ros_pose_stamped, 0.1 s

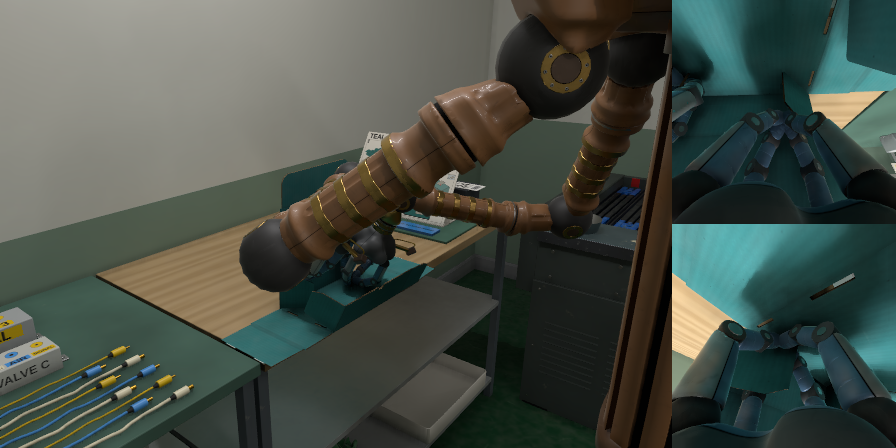R 667 -124 19, 47 11 -87, -7 99 9, 6, tips 0 -19 171, 11 -9 168, 0 7 176, -9 -3 177. L 683 32 89, 47 5 -88, -62 73 -29, 0, tips 0 8 179, 9 -2 180, -2 -9 179, -11 0 180. Base. Camera -147 939 642, 59 -73 -33, -78 -63 -1
right_pose: {position: {x: 0.6673, y: -0.1242, z: 0.0186}, orientation: {x: -0.025, y: 0.968, z: 0.052, w: 0.246}}
right_gripper: {position: 0.0057}
right_thumb: {thumb_x: 0.0000, thumb_y: -0.0186, thumb_z: 0.1712}
right_index: {index_x: 0.0110, index_y: -0.0090, index_z: 0.1684}
right_middle: {middle_x: 0.0002, middle_y: 0.0068, middle_z: 0.1760}
right_ring: {ring_x: -0.0087, ring_y: -0.0028, ring_z: 0.1769}
left_pose: {position: {x: 0.6834, y: 0.0320, z: 0.0894}, orientation: {x: -0.362, y: 0.900, z: -0.068, w: 0.234}}
left_gripper: {position: 0.0000}
left_thumb: {thumb_x: 0.0000, thumb_y: 0.0075, thumb_z: 0.1795}
left_index: {index_x: 0.0092, index_y: -0.0018, index_z: 0.1803}
left_middle: {middle_x: -0.0016, middle_y: -0.0092, middle_z: 0.1791}
left_ring: {ring_x: -0.0107, ring_y: 0.0001, ring_z: 0.1797}
base: {forward: 0.0000, left: 0.0000, turn_left: 0.000}

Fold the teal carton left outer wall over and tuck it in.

right_pose: {position: {x: 0.6661, y: -0.1224, z: 0.0021}, orientation: {x: -0.031, y: 0.969, z: 0.057, w: 0.237}}
right_gripper: {position: 0.0000}
right_thumb: {thumb_x: 0.0000, thumb_y: -0.0100, thumb_z: 0.1672}
right_index: {index_x: -0.0008, index_y: -0.0001, index_z: 0.1614}
right_middle: {middle_x: 0.0002, middle_y: -0.0220, middle_z: 0.1537}
right_ring: {ring_x: 0.0225, ring_y: -0.0003, ring_z: 0.1533}
left_pose: {position: {x: 0.6706, y: 0.0439, z: 0.0754}, orientation: {x: -0.366, y: 0.909, z: -0.038, w: 0.199}}
left_thumb: {thumb_x: 0.0000, thumb_y: -0.0203, thumb_z: 0.1595}
left_index: {index_x: -0.0310, index_y: 0.0000, index_z: 0.1478}
left_middle: {middle_x: 0.0004, middle_y: 0.0280, middle_z: 0.1491}
left_ring: {ring_x: 0.0278, ring_y: -0.0004, ring_z: 0.1492}
